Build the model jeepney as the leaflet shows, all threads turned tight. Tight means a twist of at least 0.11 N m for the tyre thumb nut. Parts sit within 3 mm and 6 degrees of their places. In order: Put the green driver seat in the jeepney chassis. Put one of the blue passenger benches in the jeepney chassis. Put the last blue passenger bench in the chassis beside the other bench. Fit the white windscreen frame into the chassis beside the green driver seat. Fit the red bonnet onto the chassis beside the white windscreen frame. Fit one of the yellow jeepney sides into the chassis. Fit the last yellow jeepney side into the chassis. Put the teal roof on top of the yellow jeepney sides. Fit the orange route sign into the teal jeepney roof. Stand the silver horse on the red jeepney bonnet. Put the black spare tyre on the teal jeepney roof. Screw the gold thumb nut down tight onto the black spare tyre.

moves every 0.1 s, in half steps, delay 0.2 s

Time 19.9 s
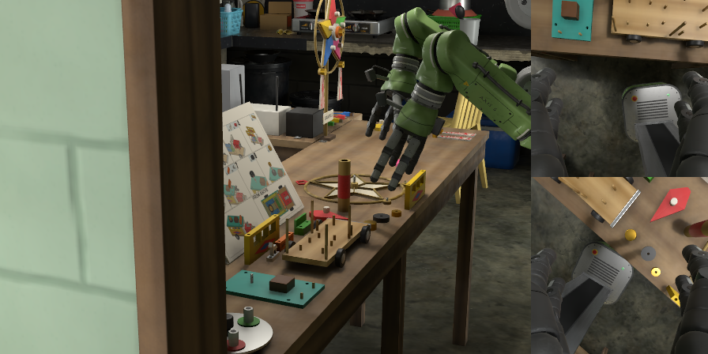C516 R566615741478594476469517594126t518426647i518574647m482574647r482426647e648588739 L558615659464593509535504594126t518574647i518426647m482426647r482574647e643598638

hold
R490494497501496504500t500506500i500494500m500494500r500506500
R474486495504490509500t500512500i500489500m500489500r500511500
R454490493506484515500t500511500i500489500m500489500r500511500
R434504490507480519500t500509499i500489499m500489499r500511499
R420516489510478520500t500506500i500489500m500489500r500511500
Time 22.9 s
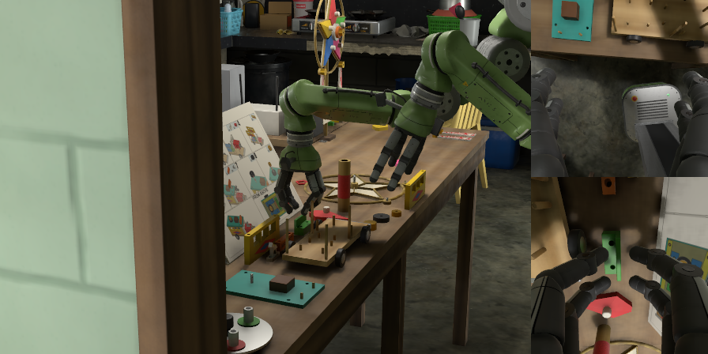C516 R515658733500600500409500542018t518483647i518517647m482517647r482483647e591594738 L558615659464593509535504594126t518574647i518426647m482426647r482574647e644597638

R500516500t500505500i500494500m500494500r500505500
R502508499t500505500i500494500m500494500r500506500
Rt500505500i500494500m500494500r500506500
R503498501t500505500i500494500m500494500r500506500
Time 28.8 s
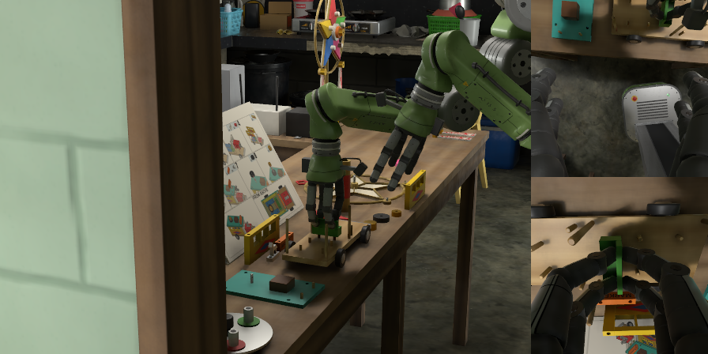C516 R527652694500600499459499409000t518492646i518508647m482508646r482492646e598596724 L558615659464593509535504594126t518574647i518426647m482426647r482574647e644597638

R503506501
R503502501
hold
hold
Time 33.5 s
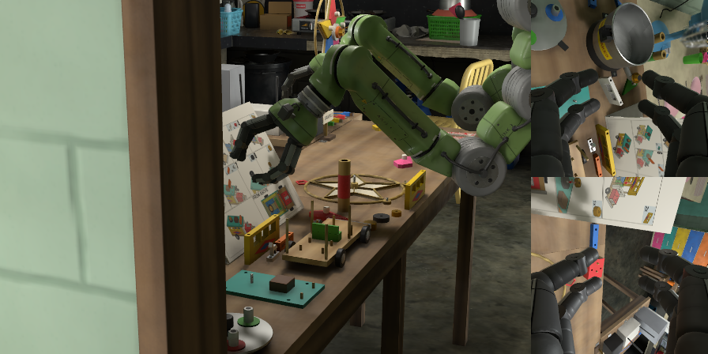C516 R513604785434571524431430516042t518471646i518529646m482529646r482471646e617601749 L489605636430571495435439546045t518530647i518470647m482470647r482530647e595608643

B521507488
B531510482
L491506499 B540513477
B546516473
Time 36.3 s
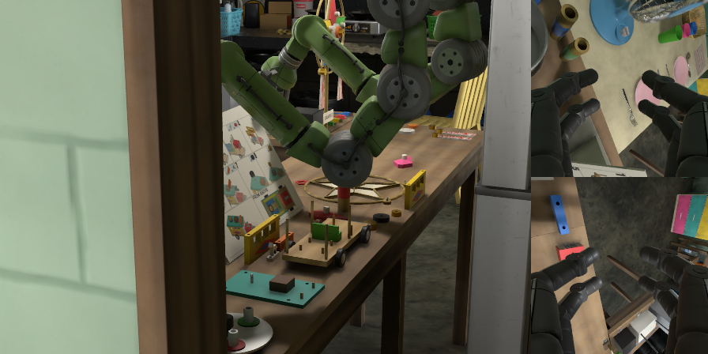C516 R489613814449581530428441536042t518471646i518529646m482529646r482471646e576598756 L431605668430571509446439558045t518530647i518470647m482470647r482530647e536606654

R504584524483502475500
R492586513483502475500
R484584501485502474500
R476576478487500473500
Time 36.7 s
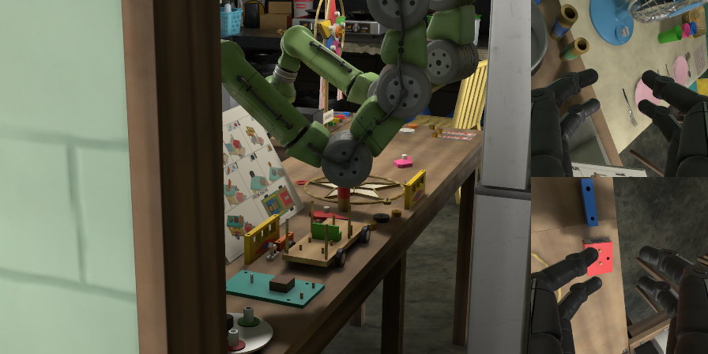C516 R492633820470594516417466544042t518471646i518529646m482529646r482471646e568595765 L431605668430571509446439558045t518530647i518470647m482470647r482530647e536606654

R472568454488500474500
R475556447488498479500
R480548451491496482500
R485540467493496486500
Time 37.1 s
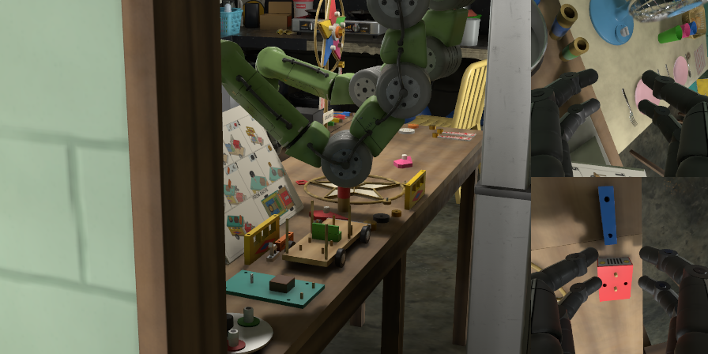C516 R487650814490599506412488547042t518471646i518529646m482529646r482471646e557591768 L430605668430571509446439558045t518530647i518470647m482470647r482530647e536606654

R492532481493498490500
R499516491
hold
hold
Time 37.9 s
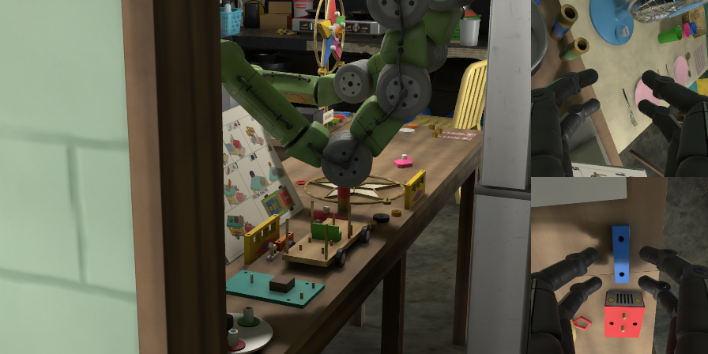C516 R484659808499600500411499545042t518471646i518529646m482529646r482471646e551588769 L431605668430571509446439558045t518530647i518470647m482470647r482530647e536606654

R500528500500500500500t500504500i500495500m500496500r500504500
R500520500t500504500i500495500m500496500r500504500
R502512499t500504500i500495500m500496500r500504500
Rt500504500i500495500m500496500r500504500
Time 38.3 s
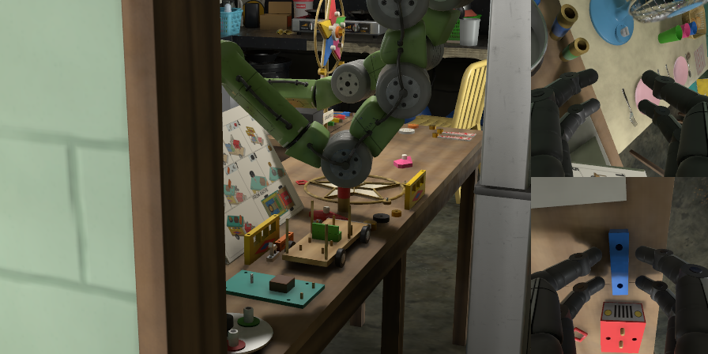C516 R483666808500600500410500544032t518476646i518523646m482525646r482476646e549588769 L430605668430571509446439558045t518530647i518470647m482470647r482530647e536606654

Rt500504500i500495500m500496500r500504500
Rt500504500i500495500m500496500r500504500
Rt500504500i500495500m500496500r500504500
Rt500504500i500495500m500496500r500504500
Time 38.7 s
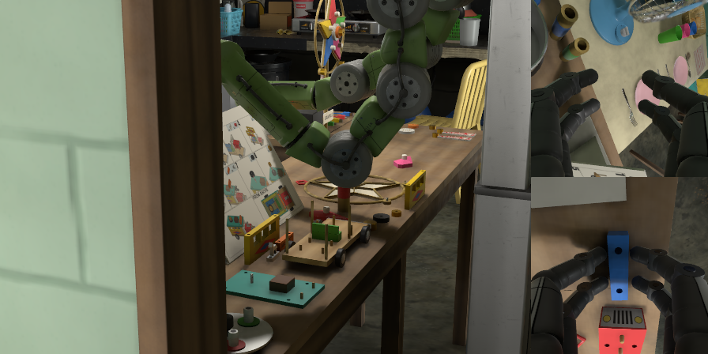C516 R483667808500600500410500544022t518480646i518518646m482521646r482480646e549588769 L431605668430571509446439558045t518530647i518470647m482470647r482530647e536606654

Rt500499500i500500499m500496500r500504500
Ri500500499m500496500r500504500
Rt500504498i500493497m500495498r500505498
Rt500515495i500479492m500482492r500518492
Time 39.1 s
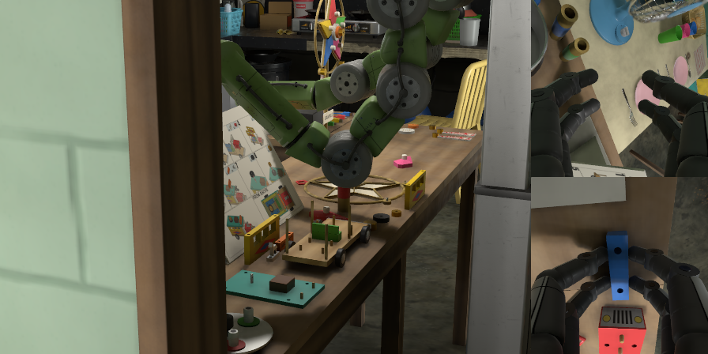C516 R483667808500600500410500544019t518481646i518516646m482517647r482483647e549588769 L431605668430571509446439558045t518530647i518470647m482470647r482530647e536606654

Rt500523490i500468484m500470484r500530484
R502492499t500525489i500465481m500467482r500534481
R502482499t500524488
R504468499
R504458499i500466480r500532482
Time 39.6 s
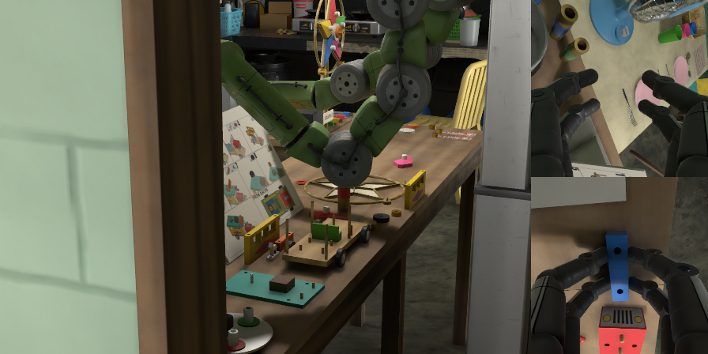C516 R483666808500600500410500544014t518484646i518514646m482515645r482485646e549588769 L431605668430571509446439558045t518530647i518470647m482470647r482530647e536606654

R502462499
R502470499
R502484499
R502494499
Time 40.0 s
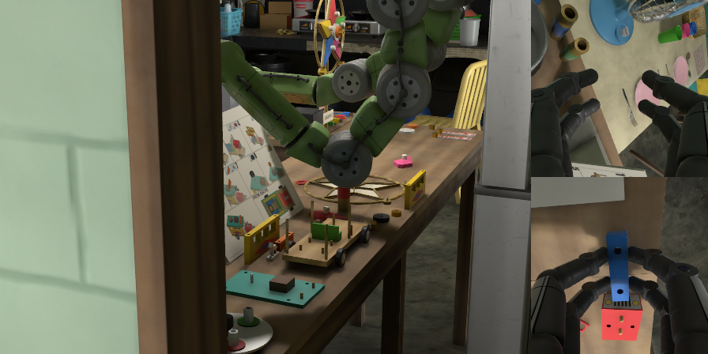C516 R483658808500600500410500544013t518484646i518514646m482515645r482485646e550587769 L431605668430571509446439558045t518530647i518470647m482470647r482530647e536606654

hold
hold
R491480504499500503500
R477462508501500504500
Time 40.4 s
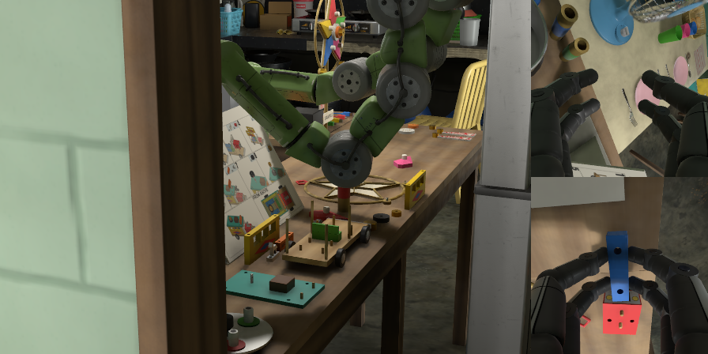C516 R483657807500600500410500544013t518484646i518514646m482515645r482485646e550587769 L430605668430571509446439558045t518530647i518470647m482470647r482530647e536606654

R461446506501500509500e478480510
R450440497501500512500e479478504
R439434483501500516500e476474499
R431434471500500519500e476474492
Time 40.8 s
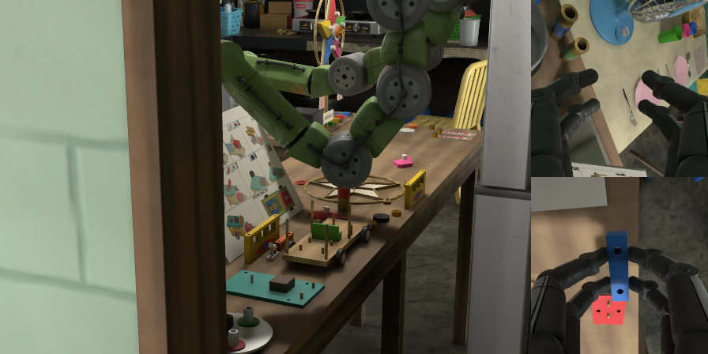C516 R475647809494600500411494544013t518484646i518514646m482515645r482485646e546583770 L431605668430571509446439558045t518530647i518470647m482470647r482530647e536607654

R432436459499500520500e478480488
R436436451499500520500e483486482
R442434445499500520500e488490479
R450434439500500522500e493494476
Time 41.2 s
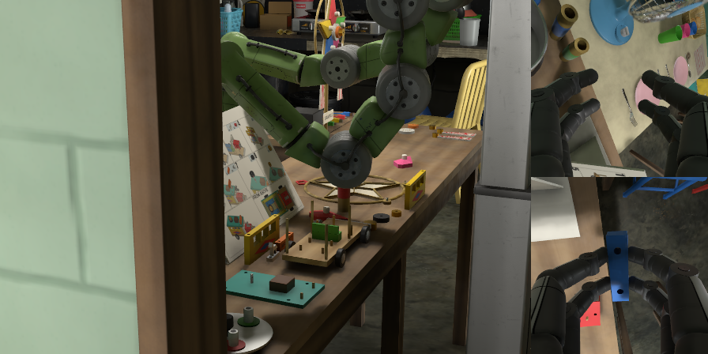C516 R461634802481598500412483544013t518484646i518514646m482515645r482485646e543579768 L430605668430571509446439558045t518530647i518470647m482470647r482530647e536607654

R461432437500500522500e500500474
R470428433499498520500
R480426429498498518500
R487426429498500518500
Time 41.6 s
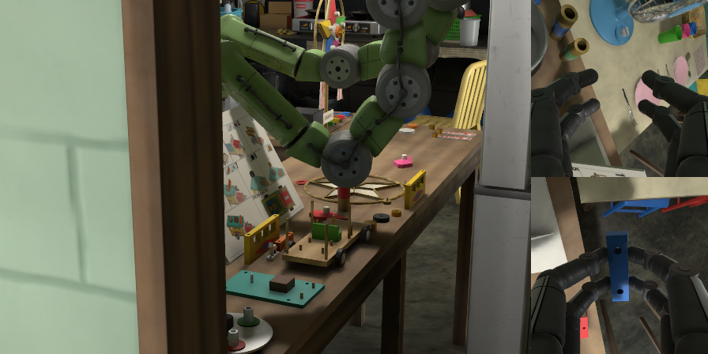C516 R450619788466594500416470544013t518484646i518514646m482515645r482485646e542578763 L430605668430571509446439558045t518530647i518470647m482470647r482530647e536606654

R496428428498500518500
R504430426497498517500
R511432423497498517500
R522434421497498517500
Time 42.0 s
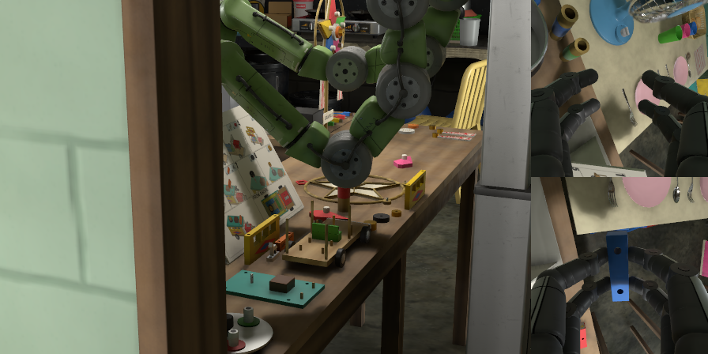C516 R447601770452588499421458544013t518484646i518514646m482515645r482485646e545579754 L430605668430571509446439558045t518530647i518470647m482470647r482530647e536606654

R536442421495498515500
R546450421497500517500
R556460425498500516500i500465479m500469483r500532483e547530469 Le498498501
R562468428498498516500
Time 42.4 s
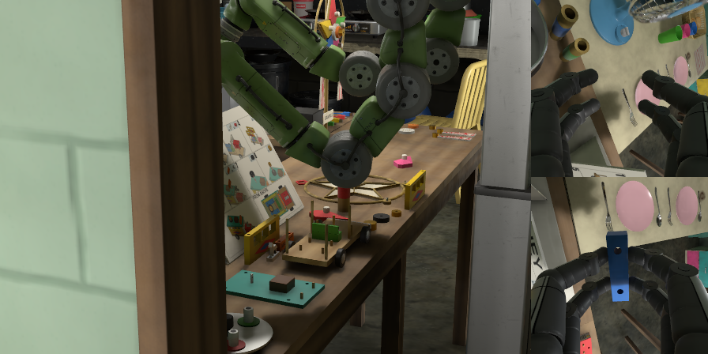C516 R453588752441581497427448545013t518484646i518514646m482515645r482485646e553582747 L430605668430571509446439558045t518530647i518470647m482470647r482530647e536606654

R561476436497498514500
R555484445498500511500
R541490456498500508500
R530496469499500506500
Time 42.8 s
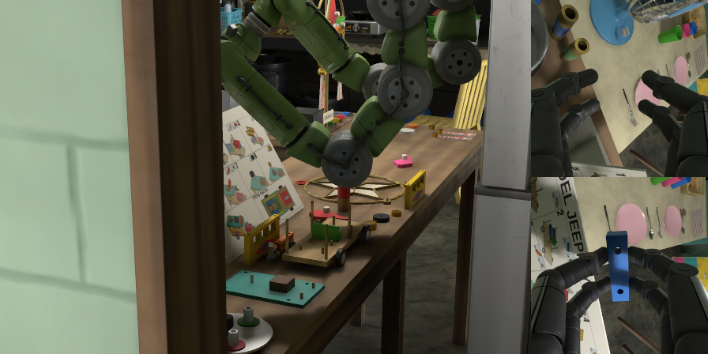C516 R465582739433574495432442545013t518484646i518514646m482515645r482485646e562587742 L431605668430571509446439558045t518530647i518470647m482470647r482530647e536606654

R516498485
R507500496
hold
hold
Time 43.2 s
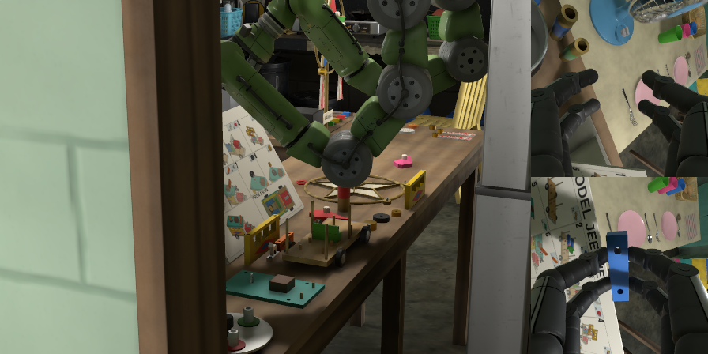C516 R470581733430572495435439545013t518484646i518514646m482515645r482485646e569589739 L430605668430571509446439558045t518530647i518470647m482470647r482530647e536606654

B500501500
B497507500
B491518500
B485530500
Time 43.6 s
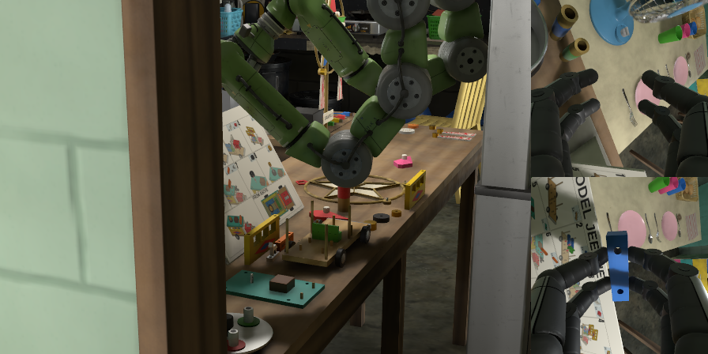C516 R469582733431572495434440546013t518484646i518514646m482515645r482485646e569589738 L430605668430571509446439558045t518530647i518470647m482470647r482530647e536606653

B481540501
B477548501
B475552501
B475552501
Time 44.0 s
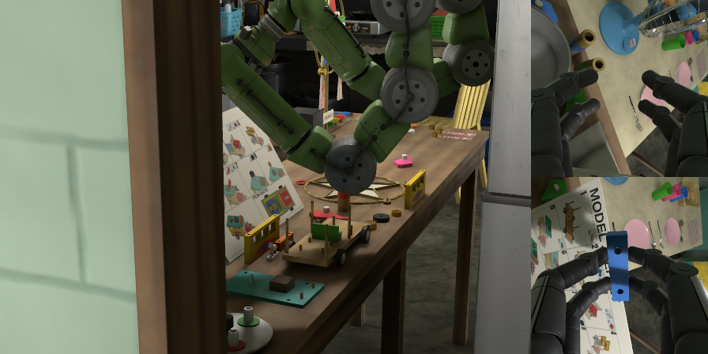C516 R470581718431572495434440546013t518484646i518514646m482515645r482485646e569589726 L431605652430571509446439558045t518530647i518470647m482470647r482530647e536606640

B477549501
Rt500524487m500469484r500531483 B480542500
B484533500
B489521500
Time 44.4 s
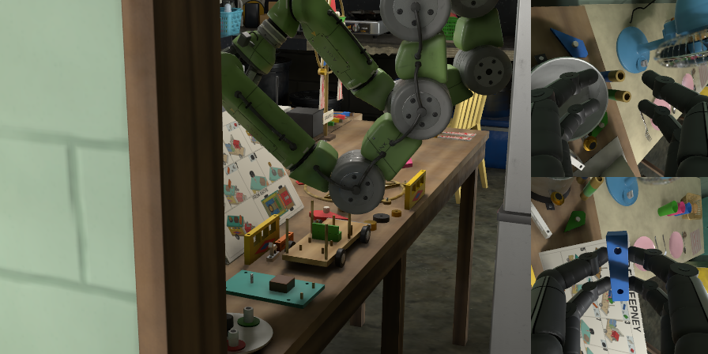C516 R471581689431572495434440545013t518484646i518514646m482515645r482485646e570589696 L432605623430571509446439557045t518530647i518470647m482470647r482530647e537606610

B495509500
hold
hold
hold
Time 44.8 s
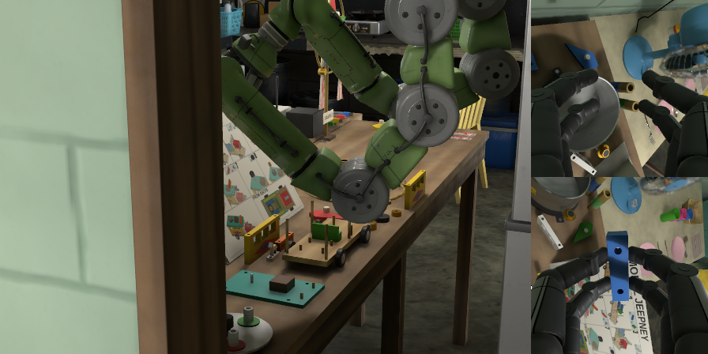C516 R471581683431572495434440545013t518485646i518514646m482515646r482485646e571590690 L432605617430571509446439558045t518530647i518470647m482470647r482530647e538606604

hold
hold
hold
hold
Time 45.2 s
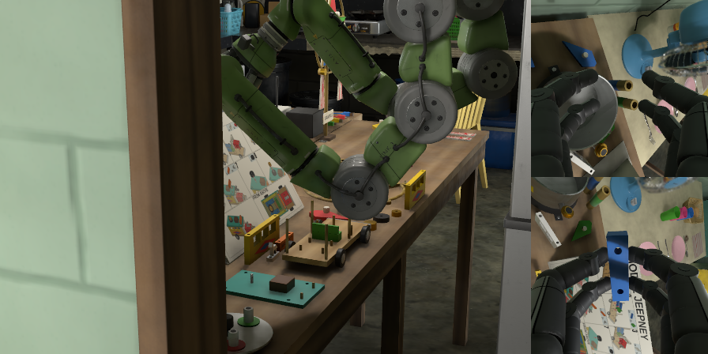C516 R471582684431572495434440545013t518485646i518514646m482515646r482485646e570589690 L432605618430571509446439558045t518530647i518470647m482470647r482530647e538606604

hold
hold
R520506506499500496500
R541512504501500490500i500464478r500531484
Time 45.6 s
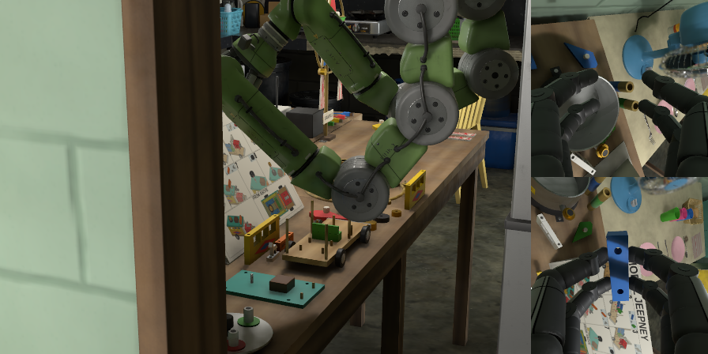C516 R471581683431572495434440545013t518485646i518514646m482515646r482485646e570589690 L432605618430571509446439558045t518530647i518470647m482470647r482530647e538606604

R555516504502498482500
R565520505502498475500
R572522508502500470500
R578524509502500467500
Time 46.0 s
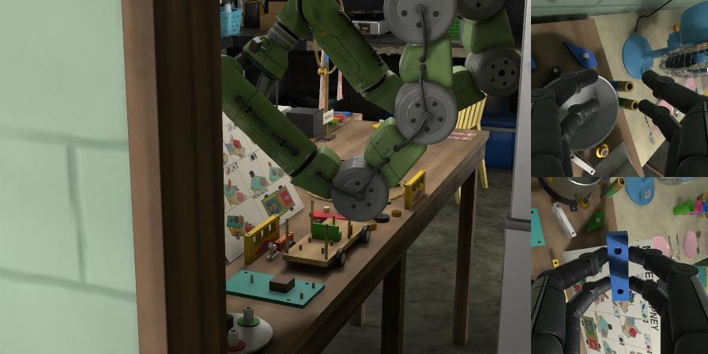C516 R482585684440580495427448544013t518485646i518514646m482515646r482485646e576588690 L432605618430571509446439558045t518530647i518470647m482470647r482530647e538606604

R584528512502500470500
R588530514501500473500
R588536514502498475500
R583548513502498475500e553498501
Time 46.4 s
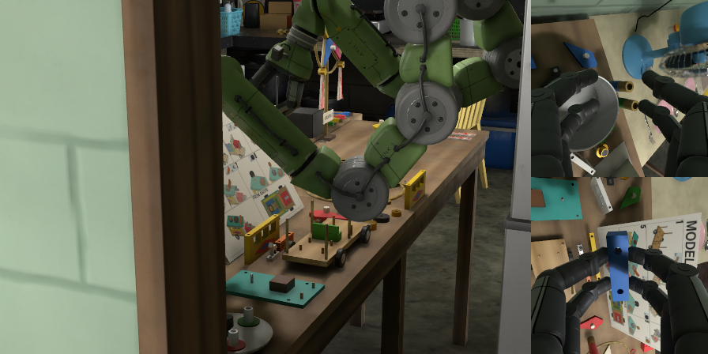C516 R498591686456590496418462544013t518485646i518514646m482515646r482485646e583584691 L432605618430571509446439558045t518530647i518470647m482470647r482530647e538606604

R564566506501500473500e536506500
R541580497501500473500e521508499
R524590494501498473500e504518499 Le500498500
R514596493502498477500e497526499 Le500496500
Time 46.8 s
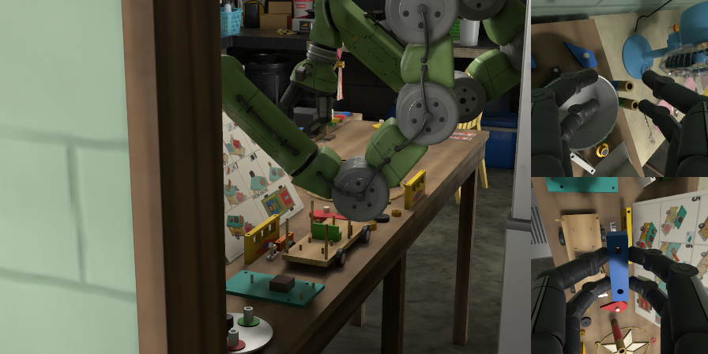C516 R514603688474597497412478543013t518485646i518514646m482515646r482485646e594584691 L433605618430571509446439558045t518530647i518470647m482470647r482530647e537606604

R507598493501500483500
R506598494500502486500
R504598495501502487500i500464477m500470484
R502596496501502490500
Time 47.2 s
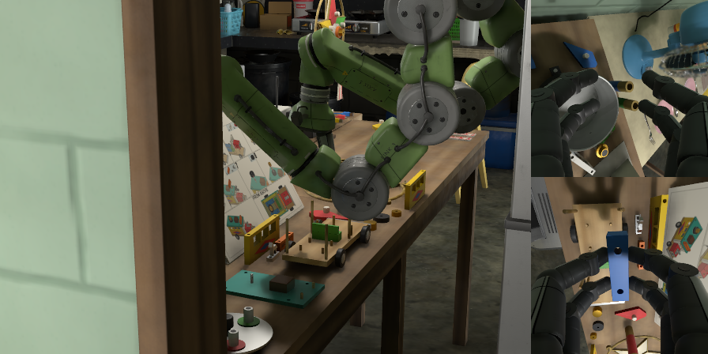C516 R517628687492600498410493542013t518485646i518514646m482515646r482485646e594591691 L432605618430571509446439558045t518530647i518470647m482470647r482530647e538606604

R501586497500502493500
R501574497
R501562497501500497500
R502550499
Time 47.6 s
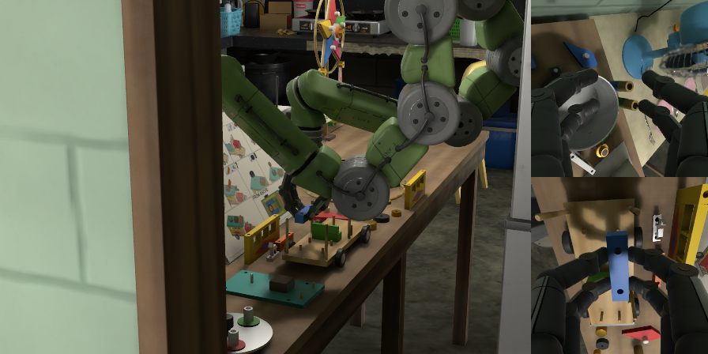C516 R517645686498600499410499543013t518484646i518514646m482515646r482485646e593596691 L432605618430571509446439558045t518530647i518470647m482470647r482530647e538606604

R500526500500502500500
hold
hold
hold
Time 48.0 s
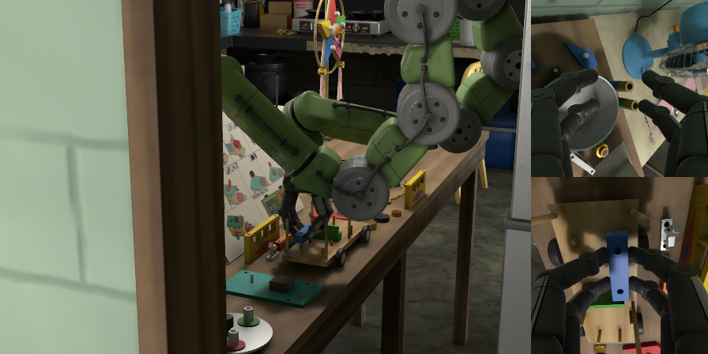C516 R516654686500600499410500544013t518484646i518514646m482515646r482485646e593599691 L432605618430571509446439558045t518530647i518470647m482470647r482530647e538606604

R502502496
R503506493500498500500
R501508494
R502510499
R501514502
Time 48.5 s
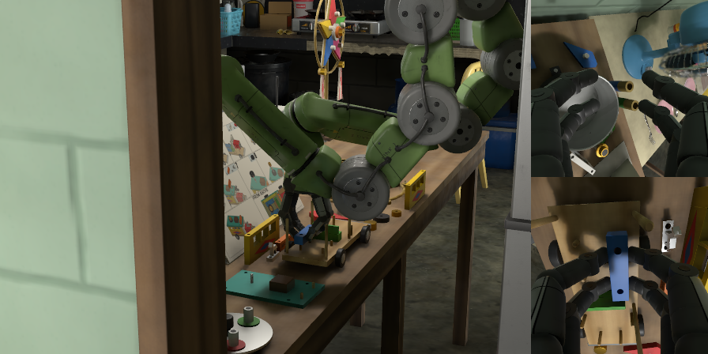C516 R516655685500600499410500543013t518484646i518514646m482515646r482485646e593599691 L432605618430571509446439558045t518530647i518470647m482470647r482530647e538606604

R503516501
R502512499
R502506499
hold
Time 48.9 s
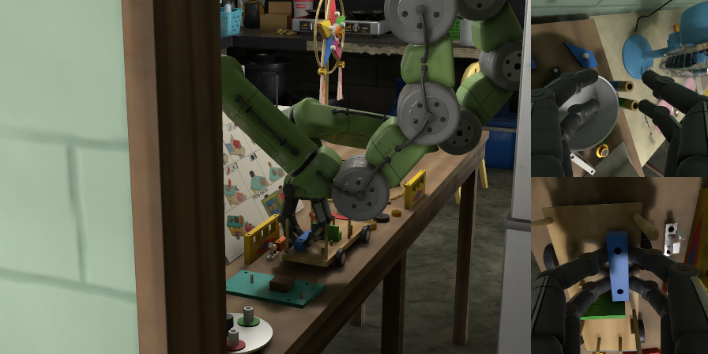C516 R516658685500600499410500543013t518484646i518514646m482515646r482485646e593600691 L432605618430571509446439558045t518530647i518470647m482470647r482530647e538606604

R503500501m500470485r500530485
hold
hold
Rt500513495i500480491m500484494r500516494 L502490496509490499500t500498500i500503500m500503500r500497500
Rt500501500i500499500m500499500r500501500 L502480492518480495500t500494499i500509498m500509498r500491498
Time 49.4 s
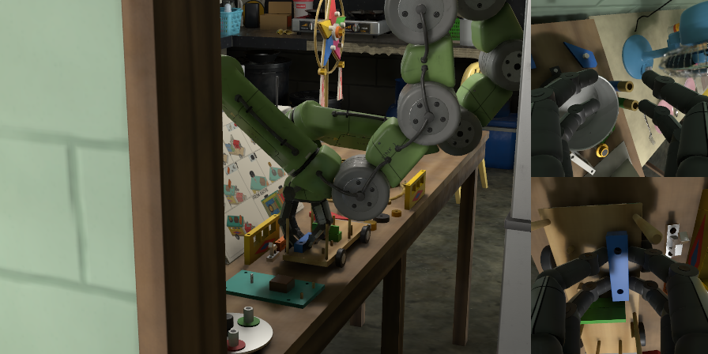C516 R516659685500600499410500543013t518484646i518514646m482515646r482485646e593601691 L432605618430571509446439558045t518530647i518470647m482470647r482530647e538606604

Rt500499500i500501500m500501500r500499500 L500474488528472491500t500498500i500503500m500503500r500497500
Rt500499500i500501500m500501500r500499500 L498470487533466488500t500501500i500499500m500499500r500501500
Rt500498499i500501499m500501499r500499499 L497468485536460486500i500496501m500496501r500504501
Rt500498500i500502500m500502500r500498500 L498468482537454483500
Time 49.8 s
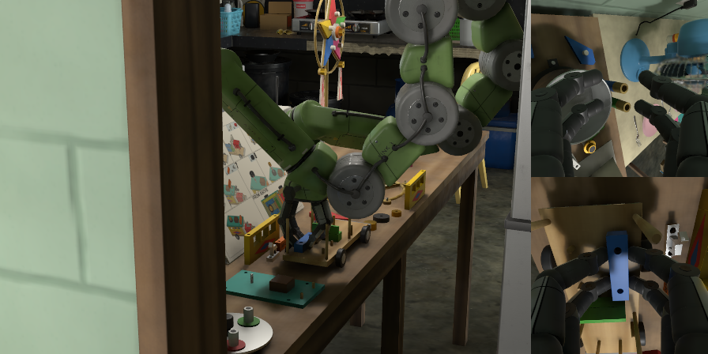C516 R516659685500600499410500543017t518483646i518516646m482517646r482484646e593600691 L432602616431572509437435542035t518527646i518475646m482475646r482525646e535605604

Rt500496500i500503500m500504500r500496500 L498470482536452481500
R502496499t500497500i500503500m500503500 L499472479536452481500
R502482499t500498500i500505500m500503500r500496500 L497478478536452481500
R501466502499502503500m500502500 L497484478533450481500
